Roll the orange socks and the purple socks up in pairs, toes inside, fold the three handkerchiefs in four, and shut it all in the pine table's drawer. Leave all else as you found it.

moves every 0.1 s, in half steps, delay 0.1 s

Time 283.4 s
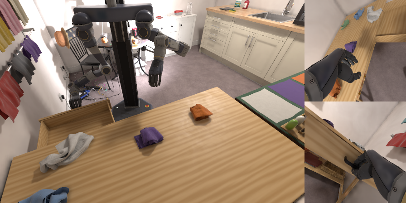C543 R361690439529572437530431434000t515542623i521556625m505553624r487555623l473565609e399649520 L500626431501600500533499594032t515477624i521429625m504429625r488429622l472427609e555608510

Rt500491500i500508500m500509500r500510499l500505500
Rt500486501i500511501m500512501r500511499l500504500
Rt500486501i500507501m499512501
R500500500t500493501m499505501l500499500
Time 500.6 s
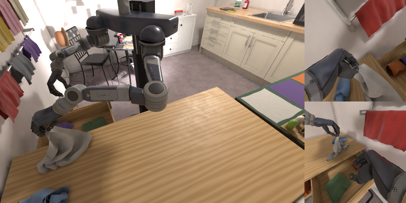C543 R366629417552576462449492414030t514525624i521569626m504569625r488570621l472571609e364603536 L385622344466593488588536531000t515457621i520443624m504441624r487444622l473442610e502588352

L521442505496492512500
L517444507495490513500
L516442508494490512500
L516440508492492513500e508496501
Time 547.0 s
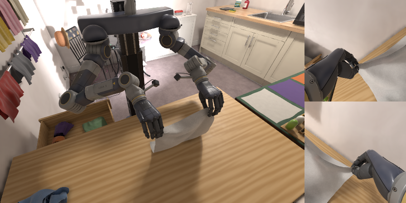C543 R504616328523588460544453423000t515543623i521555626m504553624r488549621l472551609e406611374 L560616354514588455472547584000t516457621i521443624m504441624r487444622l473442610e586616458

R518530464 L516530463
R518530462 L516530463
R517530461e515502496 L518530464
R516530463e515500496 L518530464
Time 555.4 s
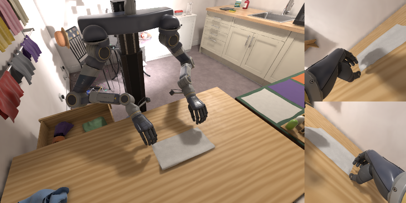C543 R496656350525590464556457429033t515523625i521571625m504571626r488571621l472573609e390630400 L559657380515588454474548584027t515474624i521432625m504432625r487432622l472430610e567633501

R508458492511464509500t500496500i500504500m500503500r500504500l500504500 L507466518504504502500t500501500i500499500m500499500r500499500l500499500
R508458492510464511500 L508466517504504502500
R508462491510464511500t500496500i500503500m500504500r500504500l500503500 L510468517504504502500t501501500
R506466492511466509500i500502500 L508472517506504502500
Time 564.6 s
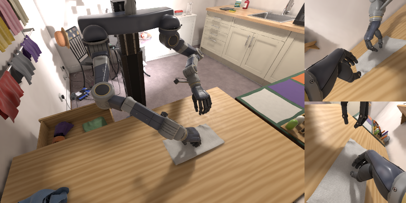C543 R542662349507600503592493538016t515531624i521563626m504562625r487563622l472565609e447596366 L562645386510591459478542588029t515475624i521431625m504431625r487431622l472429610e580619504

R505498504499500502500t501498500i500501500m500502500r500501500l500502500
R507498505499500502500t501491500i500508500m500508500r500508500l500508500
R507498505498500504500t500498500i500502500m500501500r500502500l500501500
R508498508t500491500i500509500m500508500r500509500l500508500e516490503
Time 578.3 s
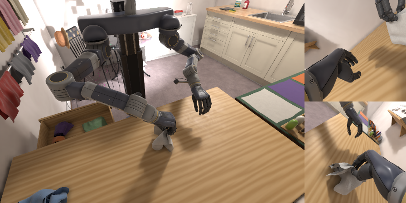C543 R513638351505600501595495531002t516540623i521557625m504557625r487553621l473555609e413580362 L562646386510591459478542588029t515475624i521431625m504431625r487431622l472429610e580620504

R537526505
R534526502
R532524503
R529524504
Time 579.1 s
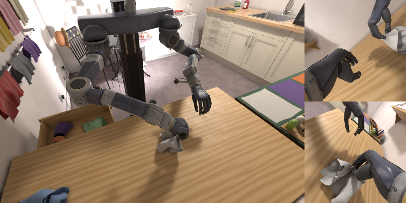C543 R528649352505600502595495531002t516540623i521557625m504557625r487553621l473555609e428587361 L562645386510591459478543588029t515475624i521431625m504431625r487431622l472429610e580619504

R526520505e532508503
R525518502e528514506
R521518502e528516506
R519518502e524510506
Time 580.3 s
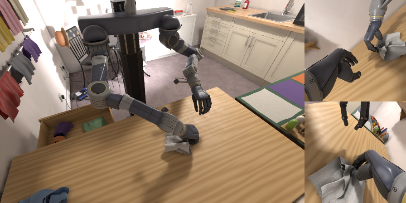C543 R542661352505600502595495531002t516540623i521557625m504557625r487553621l473555609e444594365 L562645386510591459478543588029t515475624i521431625m504431625r487431622l472429610e580620504

hold
hold
R494484499501502498500 L492494499494494508500
R487468499 L488488497489486519500
R484460497501504498500 L486486498488484523500
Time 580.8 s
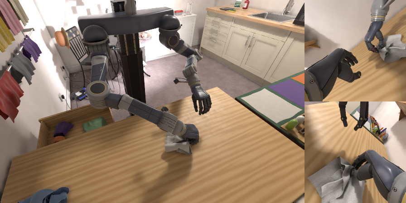C543 R541659352506600502595494530002t516540623i521557625m504557625r487553621l473555609e443594364 L561645386507590456473544586029t515475624i521431625m504431625r487431622l472429610e578621504

R483458499502504496500 L486486498488484523500
R482456497500504496500e474474491 L485488495488484523500
R482452497 L485488495488484523500
R485450500501504498500 L486486496488484523500e473522497
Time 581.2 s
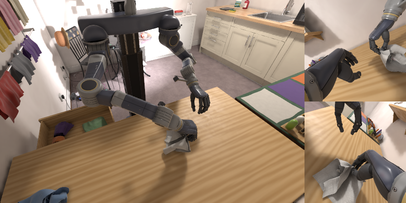C543 R538650351508600502596492528002t516540623i521557625m504557625r487553621l473555609e437589362 L558642384497586449454544577029t515475624i521431625m504431625r487431622l472429610e569630505

R487450501502504496500 L488488497486484522500e486510498
R490450498502504496500 L486488498486486522500e486510498
R494452499501504498500 L486488498488486523500t500499500i500501500r500501500l500501500e485512495
R496450498502506496500 L486488498488484523500m500501500e485512494
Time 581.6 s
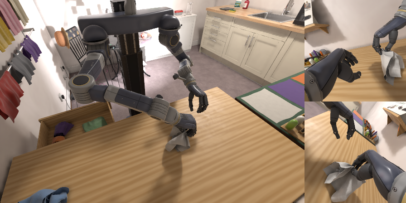C543 R536639351510599502596490525002t516540623i521557625m504557625r487553621l473555609e432583361 L555639383489579440438542567029t515475624i521431625m504431625r487431622l472429610e564633505

R499448497502510494500 L486488498488484523500e486512492
R503444493501512494500 L486488496488484523500e488512493
R507442488501512494500 L485490495488484523500t500499500i500501500e491512492
R511442485501510492500 L484490497488486523500t499500500e489510491
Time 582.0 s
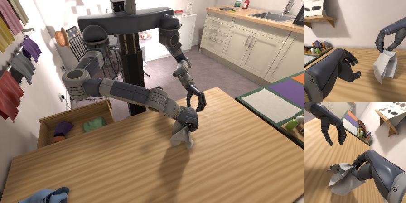C543 R536628350514599502597486517002t516540623i521557625m504557625r487553621l473555609e429577361 L552636382483571431424535554027t515474624i521432625m504432625r487431622l472430610e561636504

R512442483501510492500 L486488498488486523500e489512491
R511442481501512494500 L486488498488484523500e490510487
R512442481501512494500 L484488497488484523500t500499500e493510486
R513444484501512492500 L484488497486484522500t501500500m500501500e494510484
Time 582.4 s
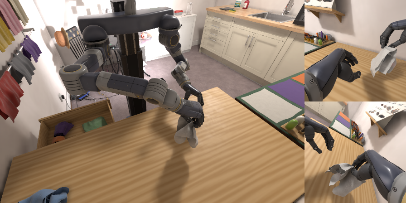C543 R539615345519598501598480509002t516540623i521557625m504557625r487553621l473555609e429571361 L549634381480560423413524542027t515474624i521433625m504432625r487432622l472430610e559638502

R512448483501512492500 L484490497486484522500e493512482
R509452484499510493500 L486490498488484523500e493512482
R507458488499510493500 L486490498489486521500e493510480
R503474493 L490494498493492512500e495506487
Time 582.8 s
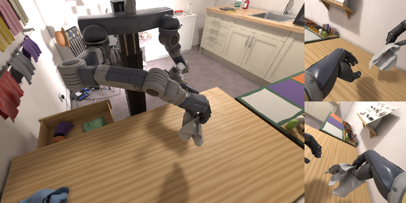C543 R542604341525597500597475501002t516540623i521557625m504557625r487553621l473555609e430567361 L546631380480549415405512529026t516474624i521433625m504433625r487432622l472430610e557640499

L496498500t499500500
R499498502
L499498502500500500500
hold
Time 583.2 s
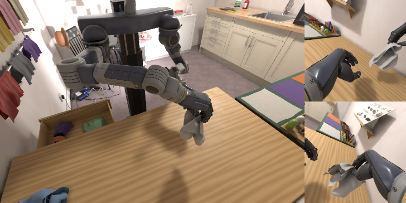C543 R543602341526597499597474499002t515540623i521557625m504557625r487553621l473555609e430565361 L545631379480547414404509527026t515474624i521433625m504433625r487432622l472430610e557641497

hold
L499500502
hold
hold
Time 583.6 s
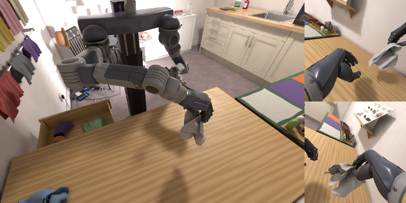C543 R543602341526597499597474499002t515540623i521557625m504557625r487553621l473555609e430565361 L545631379480547414404509527026t515474624i521433625m504433625r487432622l472430610e557641497

hold
hold
hold
hold
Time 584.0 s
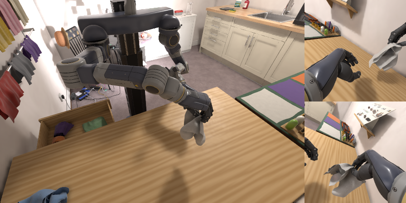C543 R543602341526597499597474499002t515540623i521557625m504557625r487553621l473555609e430565361 L545631379480547414404509527026t515474624i521433625m504433625r487432622l472430610e557641497

hold
hold
hold
hold
hold
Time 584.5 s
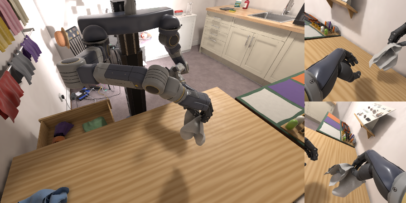C543 R543602341526597499597474499002t515540623i521557625m504557625r487553621l473555609e430565361 L545631379480547414404509527026t515474624i521433625m504433625r487432622l472430610e557641497

hold
hold
hold
Re501518498
Re509540495
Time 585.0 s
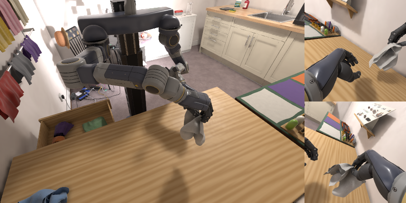C543 R543602341526597499597474499002t515540623i521557625m504557625r487553621l473555609e430565361 L545631379480547414404509527026t515474624i521433625m504433625r487432622l472430610e557641497

Re511552496
Re511554496
Re515552500
Re521554502
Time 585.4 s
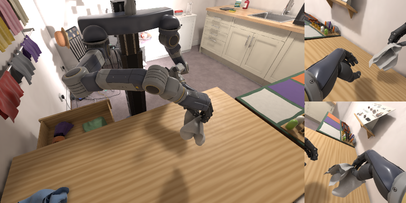C543 R543602340526596499596474499002t515540623i521557625m504557625r487553621l473555609e431575361 L545630379480547414404509527026t515474624i521433625m504433625r487432622l472430610e557641497

R498500504500502500500e522556505 Lr500501500
R500500500500514500500e511538505 L499498497500498500500
R501500498500526500500 L498498490500496500500e493508480
R502498496498534499500 L497496486497496501500e496510474
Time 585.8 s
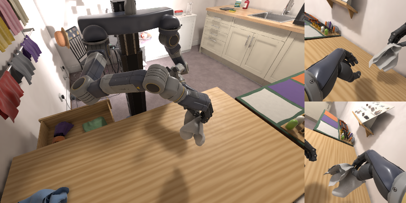C543 R543602340526597498596474492002t515540623i521557625m504557625r487553621l473555609e434585362 L546630379481547414404509526026t515474624i521433625m504433625r487432622l472430610e556641497

R502500496498536499500 L498496484497496501500e491512475
R501500498499536497500 L500496485498494499500e482514477
R502498496499536497500 L499496487498494499500t500499500l500501500
R502500496499534497500 L497496486497496501500
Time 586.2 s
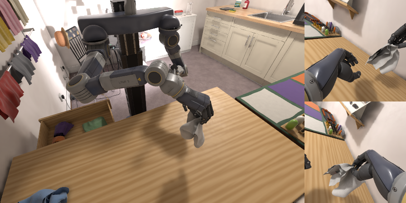C543 R543603339525596490590473467002t515540623i521557625m504557625r487553621l473555609e432582361 L546630375484545412403509522026t515474624i521433625m504433625r487432622l472430610e554644492

R503500499498534499500 L497496486497496501500
R503500497498536499500 L499496487498494499500
R503500497501536498500 L499496487498494499500
R503500497501536498500 L497496486
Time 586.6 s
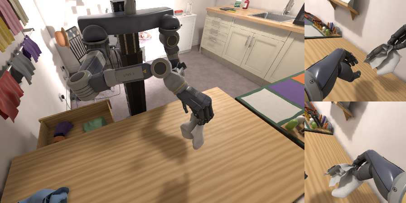C543 R544603337523596482578471445002t515540623i521557625m504557625r487553621l473555609e434579361 L546629371488544411402509518025t515473624i521433625m504433625r487432622l472430610e547647488

R502500496498536499500 L497496486497496501500
R503500497498536499500 L499496487497494501500i500501500m500501500
R503500497498536499500 L499496487498494499500
R502500494498536499500 L497496486498494499500
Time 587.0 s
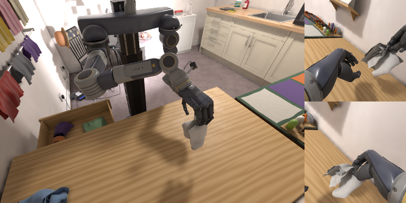C543 R545603336518596477560470426002t515540623i521557625m504557625r487553621l473555609e441578362 L546628368490543410401509515025t515473624i521433625m504433625r487432622l472430610e538649484

R502500494499536497500e542488509 L497496486
R503500497499536497500 L497498486499496502500e417502481
R503500497498534499500 L501498487497494501500e409502478
R501500498498522499500 L499498493498496499500e437500484
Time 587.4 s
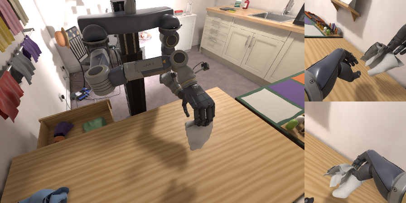C543 R546604334512595472537469413002t514540623i521557625m504557625r487553621l473555609e450575364 L546628364493542410401508511024t515473624i521434625m504434625r487432622l472430610e523650481

R500498500500508500500 Le476496494
L499498502
hold
hold
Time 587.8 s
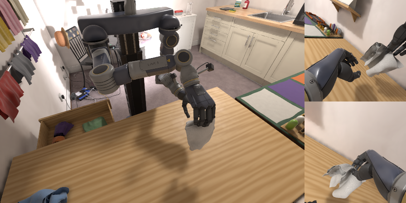C543 R546604334510595471531469410002t514540623i521557625m504557625r487553621l473555609e454575365 L546628363495542409401509510024t515473624i521434625m504434625r487432622l472430610e515650479

hold
hold
hold
hold
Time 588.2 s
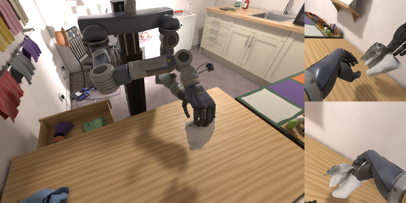C543 R546604334510595471532469410002t514540623i521557625m504557625r487553621l473555609e454575365 L546628363495542409401509510024t515473624i521434625m504434625r487432622l472430610e515650479

hold
hold
hold
hold
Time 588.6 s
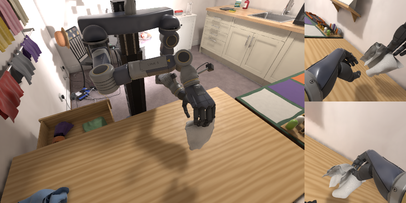C543 R546604334510595471532469410002t514540623i521557625m504557625r487553621l473555609e454575365 L546628363495542409401509510024t515473624i521434625m504434625r487432622l472430610e515650479

hold
L500500489500496500500
L504500476500492500500
L505498467500490500500
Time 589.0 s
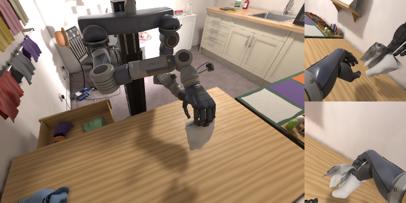C543 R546604334510595471532469410002t514540623i521557625m504557625r487553621l473555609e454575365 L546628361496542409401509508024t515473624i521434625m504434625r487432622l472430610e511650478

L507498464500490500500
L509498465500490500500
L510498467500492500500e445468450
L509496469e448466454
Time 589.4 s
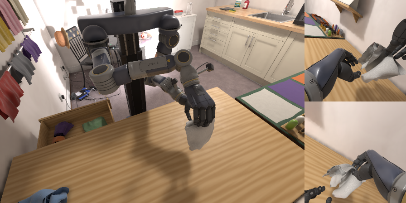C543 R546604334510595471532469410002t514540623i521557625m504557625r487553621l473555609e454575365 L548628353503542409400509501024t515473624i521434625m504434625r487432622l472430610e496645467

L511498470498498499500e460468457
L512500472e475476461
R499498502 L511500474e482478462
L510498476e483476464
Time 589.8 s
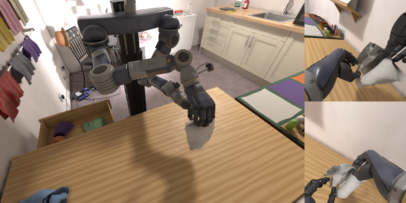C543 R546604334510595471532469410002t514540623i521557625m504557625r487553621l473555609e454575365 L551628346504542409400509499024t515473624i521434625m504434625r487432622l472430610e487638458

L509498480e487478468
L505498489e493488480
hold
hold
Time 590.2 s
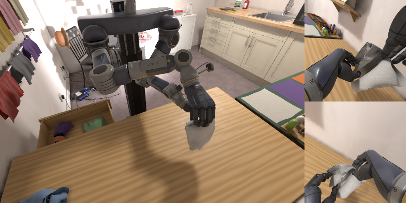C543 R546604334510595471532469410002t514540623i521557625m504557625r487553621l473555609e454575365 L552628342504542409400509499024t515473624i521434625m504434625r487432622l472430610e484634452

Lt500498500i500502500m500502500r500503500l500503500
Lt500496500m500501500r500507500l500507500
Lt501492498i500505499m500502499
Lt501489497i500506498m500503499r500505500l501505500
Lr500503500
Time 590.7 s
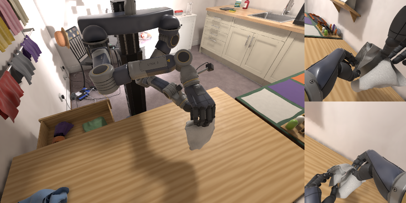C543 R546604334510595471532469410002t514540623i521557625m504557625r487553621l473555609e454575365 L552627342504542409400509499018t515469624i521436625m504435625r487438622l472436610e484634452

Li500503499
Lm500501500l500501500
Lt500499500i500501500m500501500
Lt500499500i500501500r500501500l500501500
Lm500501500l500501500
Lt500498500i500502500m500502500r500501500l500502500
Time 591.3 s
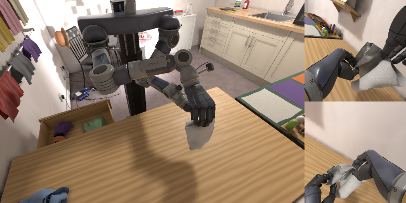C543 R546604334510595471532469410002t514540623i521557625m504557625r487553621l473555609e454575365 L552627342504542409400509499004t516460621i521442624m504439624r487442622l473440610e484634452

Lr500501500
Lr500501500
Lt500498500i500501500m500501500r500502500l500501500
Li500502500m500501500l500502500
Lm500502500r500502500
Lt500498500
Lt500497499i500503499m500502500r500502500l500501500
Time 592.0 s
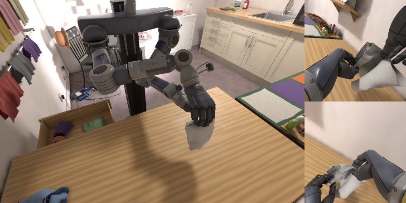C543 R546604334510595471532469410002t514540623i521557625m504557625r487553621l473555609e454575365 L552627342504542409400509499000t516458622i521444624m504442624r487445622l472443610e484634452

Ll500501500
Lt500497499l500502500
Lm500501500
Lr500501500
hold
Li499504499
hold
R497496501 Lt500496499m500501500
Rt502505499i499496499r500501500l500501500
R497496501t501500500i499499500m500500499r500503500l499504500 Lr500501500
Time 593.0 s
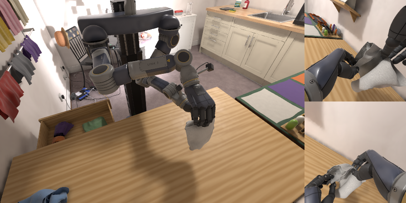C543 R546603334510595471532469410002t514540623i521557625m504557625r487553621l473555609e454575365 L552627342504542409400509499000t516458622i521444624m504444624r487447622l472445610e484634452

R497496503t501493501i500504500m500504500r500508500l500507500 Ll500501500
R496496500t500494501i500502500m500502500r500506500 Lm500501500
R496496500t500490502i500507501m500506501r500509500l500508500 Li500505499
R496494500t500496501i500503501m500502501r500503500l500504500
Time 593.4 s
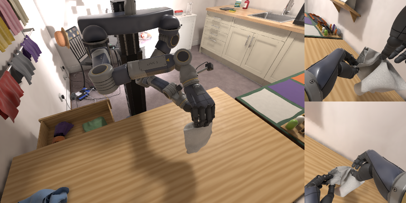C543 R545603334510595471532469410009t515535624i521559625m504560625r487559621l473561609e453575365 L552627342504542409400509499000t516458622i521444624m504445624r487448622l472446610e484634452

R489494500501498498500t500495500i500505500m500505500r500505500l500505500 L498500510500502500500t501495499
R478492495504496495500t500501500i501500500m500499500r500500501l500500501 L494500519500504500500r500501500l500501500
R462490492505494493500t500497500i500503500m500503500r500503500l500503500e452500486 L488500534500506500500i500505498
R445488487505494493500t500499500i500501500m500501500r500501500l500501500 L481498549500508500500t501494498m500501500
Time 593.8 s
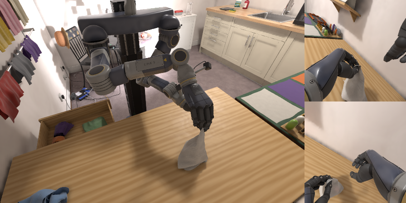C543 R543602333512595472532470410019t515530624i521564625m504564625r487564622l473566609e450575364 L552628344503542409400509501000t515458623i521444625m504445624r487448622l472446610e485635454

R434486487506492492500t500497500i500502500m500503500r500502500l500503500 L478498560500508500500r500501500l500501500
R428488486506492492500t500499500i499500500m500501500l500501500 L478500567500506500500i499506498
R428488486505492493500t500498500i500502500m500502500r500502500l500502500e415512494 L480500566500506500500e537530575
R431488488507494494500t500499500i500501500m500501500r500501500l500501500e419510500 L485500559500508500500
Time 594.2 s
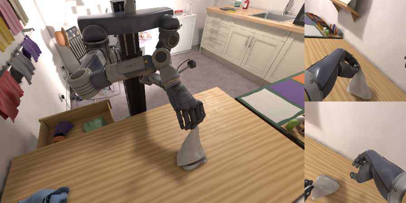C543 R529599330519595477535471411022t515528624i521565625m504566625r487566622l472568609e433577361 L548628356498542409401509506000t516457623i521444625m504446624r487449622l472447610e489641468

R442490492507494494500t500498500i500502500m500502500r500502500l500502500e433512504 L493500551503512499500m500501500
R454494500507492494500i500501500m500501500l500501500e443516506 L501500544505516498500
R469496506506496492500 L507498540509520495500
R480500511504506486500 L510496542509522495500
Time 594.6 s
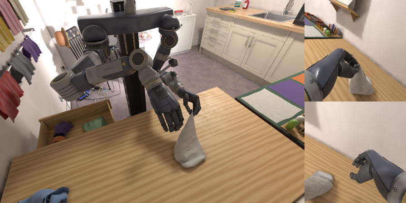C543 R516597328525595483539473412026t515527624i521567625m504567625r487568622l472570609e417580362 L545628367491543410402510515000t515457623i521444625m504446624r487449622l472447610e500646482

R486504513505510485500 L513492540509522495500
R485508515505510485500 L515492537509522495500
R485510515503512484500 L515492531509522495500
R487512516503512484500 L515492522508522492500
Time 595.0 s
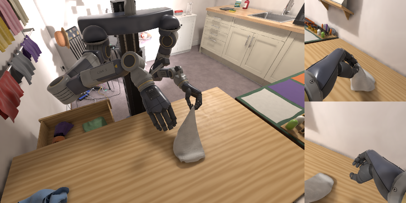C543 R513598331535592484531472409026t515526624i521567625m504567625r487568622l472570609e412585363 L548627376478550416406512532000t515457623i521444625m504447625r487449622l472447610e505648487

R486516518505510485500 L514486513508520486500
R486518518505510485500 L514478504511520479500
R486520518505512485500e479532513 L512466497512520472500
R488520519505512485500 L515456491511518470500
